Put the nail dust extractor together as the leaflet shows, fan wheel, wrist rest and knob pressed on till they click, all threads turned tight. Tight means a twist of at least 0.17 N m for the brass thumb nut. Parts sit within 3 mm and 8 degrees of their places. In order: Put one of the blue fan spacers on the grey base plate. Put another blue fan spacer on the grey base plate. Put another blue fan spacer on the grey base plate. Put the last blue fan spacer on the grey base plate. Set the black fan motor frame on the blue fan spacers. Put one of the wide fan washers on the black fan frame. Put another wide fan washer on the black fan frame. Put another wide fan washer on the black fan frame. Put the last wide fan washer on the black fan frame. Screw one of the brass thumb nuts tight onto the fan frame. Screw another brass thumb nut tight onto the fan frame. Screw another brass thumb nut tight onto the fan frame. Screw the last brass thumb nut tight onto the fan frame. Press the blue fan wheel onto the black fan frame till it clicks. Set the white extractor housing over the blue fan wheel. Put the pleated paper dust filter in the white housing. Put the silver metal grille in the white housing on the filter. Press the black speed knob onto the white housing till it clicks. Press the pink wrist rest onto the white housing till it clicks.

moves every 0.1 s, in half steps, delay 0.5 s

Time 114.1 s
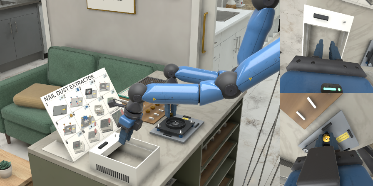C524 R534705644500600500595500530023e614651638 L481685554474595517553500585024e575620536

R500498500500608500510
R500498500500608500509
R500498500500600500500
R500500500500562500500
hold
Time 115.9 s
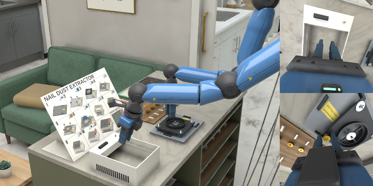C524 R534705644500600500554500416032e613651638 L481685554474595517553500585024e575620536

R500500500500398500500
R502500500500398500500
R502500500500398500500
R500500500500398500500
R500500500500398500500
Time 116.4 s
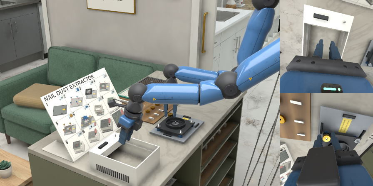C524 R534705644500600500600500499032e613651638 L481685554474595517553500585024e575620536

R500498500500400500500
R500498500500400500500
R500500500500398498500
R502500500500398500500
R502500500500398500500
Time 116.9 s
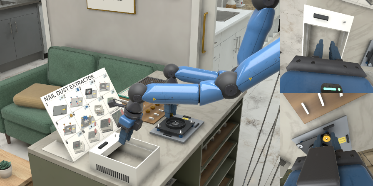C524 R534705644500600500556500583032e614651638 L481685554474595517553500585024e575620536

R500500500500398500500
R500498500500398500500
R500498500500400500500
R500500500500398500500
R500500500500398500500
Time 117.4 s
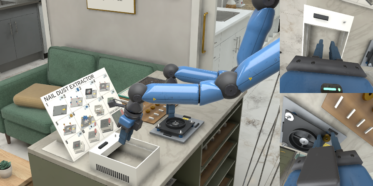C524 R534705644500600500462500593032e614651638 L481685554474595517553500585024e575620536

R500500500500400500500
R500498500500398500500
R502498500500398500480
R502500500500398500500
R500500500500414500500
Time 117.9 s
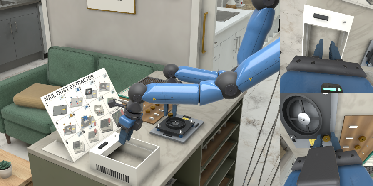C524 R534705644500600500402500520032e613651638 L481685554474595517553500585024e575620536

R500500500500488502500
R500500500500566502500
R500500500500602500500
R500500500500608500500
R500500500500608500500
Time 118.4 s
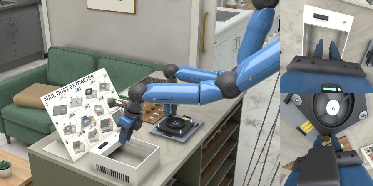C524 R534705644500600500428500431032e613651638 L481685554474595517553500585024e575620536

R500500500500608500500
R500500500500606500500
R500500500500608500500
R500500500500608500500
R500498500500608500500
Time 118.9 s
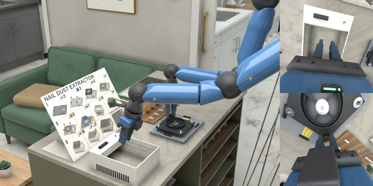C524 R534705644500600500400500492022e614651638 L481685554474595517553500585024e575620536

R500498500500606500500
R500498500500606500500
R500498500500608500500
R500498500500608500500
R500498500500608500500
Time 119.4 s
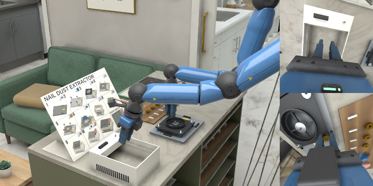C524 R534705644500600500443500582022e613651638 L481685554474595517553500585024e575620536

R500498500500608500500
R500498500500606500500
R500498500500606500500
R500498500500608500500
R500498500500608500500
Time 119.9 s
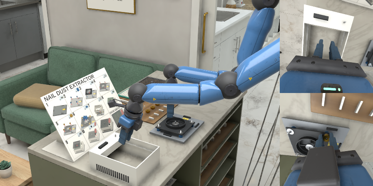C524 R534705644500600500541500591022e613651638 L481685554474595517553500585024e575620536

R500498500500608500500
R500498500502610500500
R500498500502610500500
R500498500500602500500
R500500500500566500500
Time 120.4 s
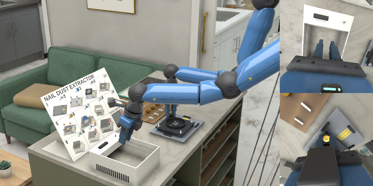C524 R534705644500600500599500511022e613651638 L481685554474595517553500585024e575620536

hold
hold
hold
hold
hold
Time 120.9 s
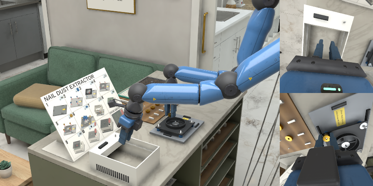C524 R534705644500600500566500425024e613651638 L481685554474595517553500585024e575620536

hold
hold
R502500502
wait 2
R502500500500528500500
R502500500500552500500
R502500500500538500500
hold
R500500500500506500500
hold
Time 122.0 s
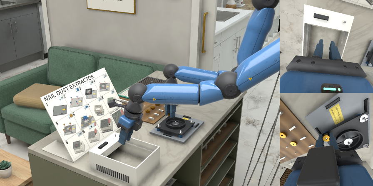C524 R534705644500600500560500420023e613651638 L481685554474595517553500585024e575620536

hold
R500500500500502500510
R500500500500502500509
hold
hold
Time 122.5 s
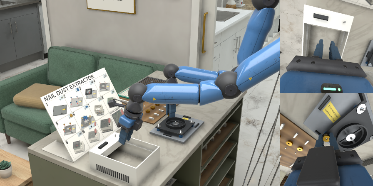C524 R534705644500600500541500409023e614651638 L481685554474595517553500585024e575620536

hold
hold
hold
hold
R500486500
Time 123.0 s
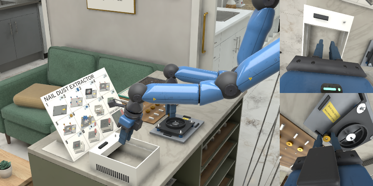C524 R534705644500600500541500409032e613651638 L481685554474595517553500585024e575620536

R498472502500494500507
R491470509500460500500
R483474516500426500500
R476486522500410500500
R470498527500408500500
R468502529500408500500
R468504529500408500500
R468504529500406500500
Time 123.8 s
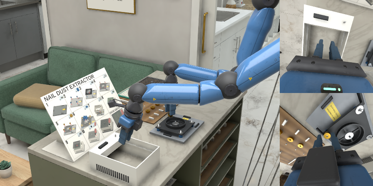C524 R532700645500600500559500419032e611651638 L481685554474595517553500585024e575620536

R468504529500406500500
R470506529500408500500
R470508529500408500500
R468508529500408500500
R468508529500408502500
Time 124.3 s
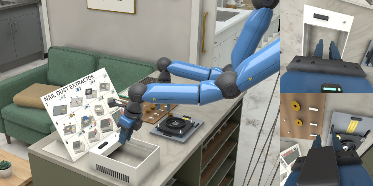C524 R524700653500600500600500495039e602648641 L481685554474595517553500585024e575620536

R470508529500406502500
R470508529500408500500
R470506527500410500500
R472506527500416500500
R480504520500438500500
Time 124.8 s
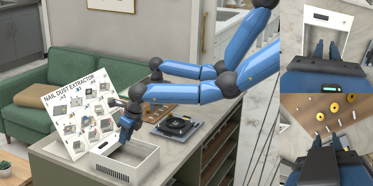C524 R515702661501600500566500575039e592644645 L481685554474595517553500585024e575620536

R489502509500466502500
R496500502500486502500
hold
hold
hold
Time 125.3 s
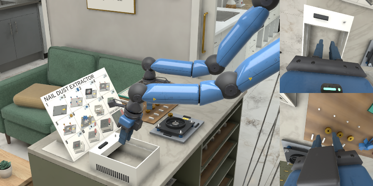C524 R507704668501600500489500599039e584639649 L481685554474595517553500585024e575620536

hold
R500518502
R502534502
R502534500
R500526500
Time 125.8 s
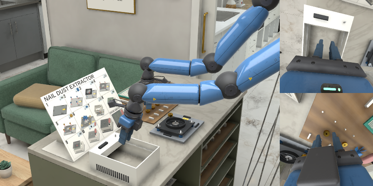C524 R506704669500600500479500598039e583638649 L481685554474595517553500585024e575620536

R500514500
hold
hold
R500498500500500500473
hold
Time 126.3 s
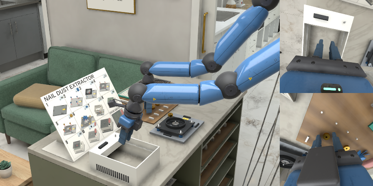C524 R506712669500600500479500598039e582638649 L481685554474595517553500585024e575620536

R500500500
hold
hold
hold
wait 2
R502488500
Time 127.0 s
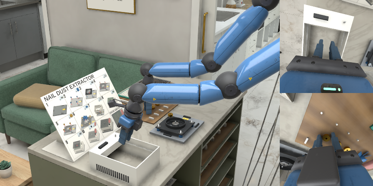C524 R506712669500600500479500598025e582638649 L481685554474595517553500585024e575620536

R502476498500494500500
R505470484500462500500
R509466465500428500500
R512472453500412500500
R513480445500410500500
R515486440500408500500
R513486443500408500500
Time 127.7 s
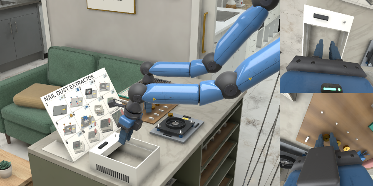C524 R506709669500600500473500596024e584639648 L481685554474595517553500585024e575620536

R513486443500410500500
R513486443500410500500
R515486442500408500500
R515486442500408500500
R515486442500408498500
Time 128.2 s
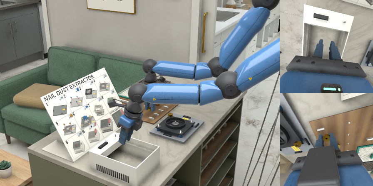C524 R510703654500600500410500543024e590643642 L481685554474595517553500585024e575620536

R513484443500408498500
R513486443498410500500
R513486443498410500500
R513486447500414500500
R512486453500424500500
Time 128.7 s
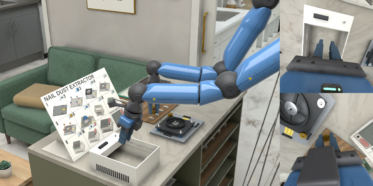C524 R514699638500600501410500457024e594645636 L481685554474595517553500585024e575620536

R509492467500450500500
R505496484498474500500
R501498494
R500498500500498500500
hold
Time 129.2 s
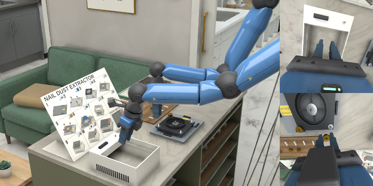C524 R517695623500600500473500404024e597646632 L481685554474595517553500585024e575620536

hold
hold
hold
hold
R500516500
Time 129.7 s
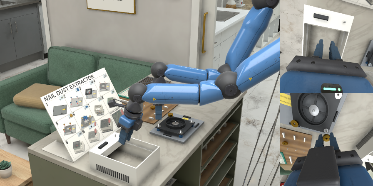C524 R518694619500600500492500400024e597646631 L481685554474595517553500585024e575620536

R502532500
R502536500
R502532500
R502526500
R500518500
R500510500
hold
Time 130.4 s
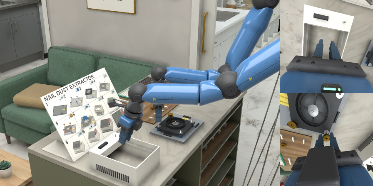C524 R518700619500600500491500400024e597646631 L481685554474595517553500585024e575620536

hold
hold
R502502500500546500500
R502502500500592500500
R502502500500606500500
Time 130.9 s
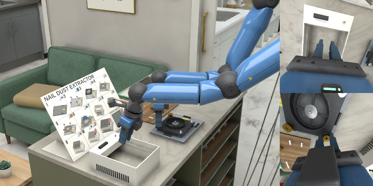C524 R518704619500600500491500400024e597646631 L481685554474595517553500585024e575620536

R502502500500608500500
R502502500500608500500
R502502500500608500500
R502502500500610500500
R502502500500610500500
R502502500500610500500
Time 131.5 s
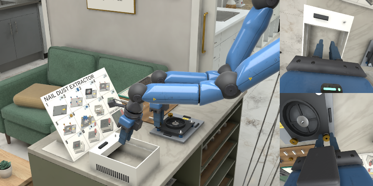C524 R518704619500600500433500426024e598646631 L481685554474595517553500585024e575620536

R502502500500610500500
R502502500500608500500
R502502500500608500500
R502502500500608500500
R502502500500610500500
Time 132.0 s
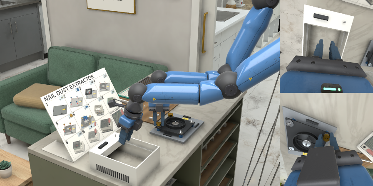C524 R518704619500600500402500521024e597646631 L481685554474595517553500585024e575620536

R502502500500610500500
R502502500500608500500
R502502500500608500500
R502502500500610500500
R502502500500610500500
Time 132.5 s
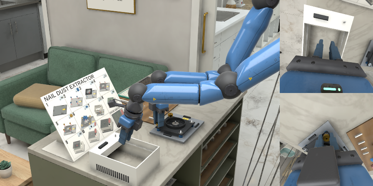C524 R518704619500600500469500595024e597646631 L481685554474595517553500585024e575620536

R500502500500608500500
R500502500500608500500
R500502500500610500500
R500502500500610500500
R500502500500608500500
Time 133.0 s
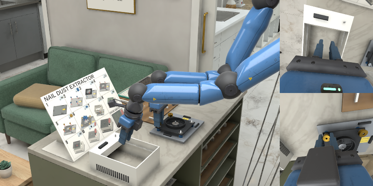C524 R518704619500600500566500575024e597646631 L481685554474595517553500585024e575620536

R500502500500608500500
R500502500500610500510
R500502500500610500508
R500502500500602500500
R500502500500562500500
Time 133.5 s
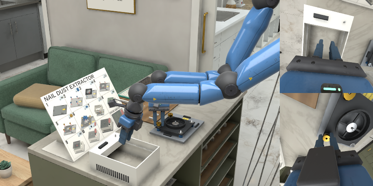C524 R518704619500600500598500481024e597646631 L481685554474595517553500585024e575620536

R502500500500520500500
hold
hold
R500498500
hold
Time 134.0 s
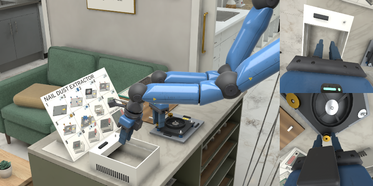C524 R518704619500600500539500408033e597646631 L481685554474595517553500585024e575620536

hold
R500500500500454500500
R500500500500408500500
R500498500500394500500
R502498500500392500500
R502500500500392500500
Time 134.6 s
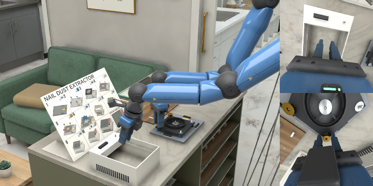C524 R518704619500600500536500407032e598646631 L481685554474595517553500585024e575620536

R500500500500392500500
R500500500500392500500
R500500500500392500500
R502500500500392500500
R502498500500392500500
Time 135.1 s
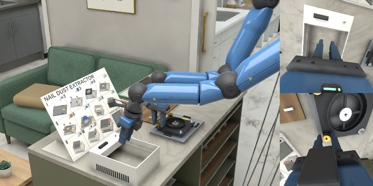C524 R518704619500600500595500468032e598646631 L481685554474595517553500585024e575620536

R500498500500392500500
R500500500500394500500
R500500500500394500500
R500500500500392500500
R500500500500392500500
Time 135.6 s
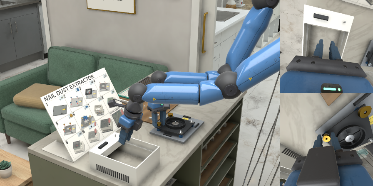C524 R518704619500600500575500566032e598646631 L481685554474595517553500585024e575620536

R500498500500392500500
R502498502500392500500
R502500502500392500500
R500500500500392500500
R500498500500392500500
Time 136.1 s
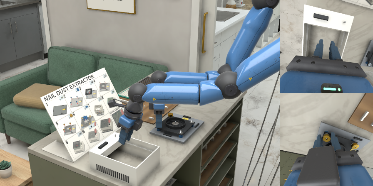C524 R518704619500600500482500598032e597646631 L481685554474595517553500585024e575620536

R500500500500392500500
R500500500500392502500
R500498500500392502500
R502500500500394500500
R502500500500394500500
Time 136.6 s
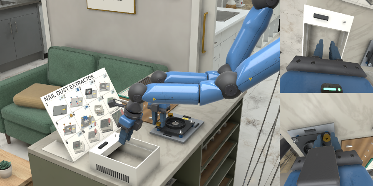C524 R518704619500600500406500533032e597646631 L481685554474595517553500585024e575620536

R500498500500392500480
R500500500500392500500
R500500500500408500500
R500500500500484500500
R500498500500566500500
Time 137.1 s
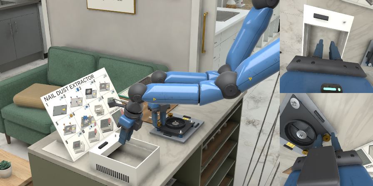C524 R518704619500600500423500436032e598646631 L481685554474595517553500585024e575620536

R500498500500602500500
R500498500500608500500
R500498500500608500500
R500498500500608500500
R500498500500608500500
